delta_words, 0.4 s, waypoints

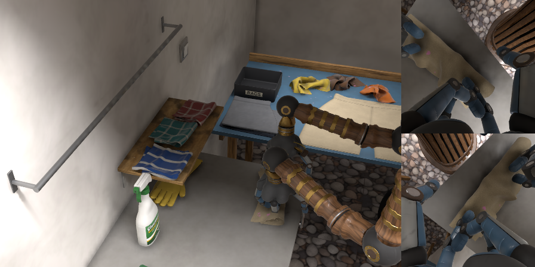R 298 1251 1432, -1 98 -21, -96 5 27, 114, tips 0 -97 179, -25 0 113, 6 36 178, 7 0 165. L 258 1261 1284, 12 96 25, 96 -6 -27, 110, tips 0 97 179, -26 0 113, 0 -32 179, 7 0 164. Base. Camera 2206, -1 59 81, 100 1 0

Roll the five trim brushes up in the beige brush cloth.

R right 0 close 7t500500500i499500501m485491501r501500499 L right 0 open 1t500500500i500500500m500499500r500500500 B500500500
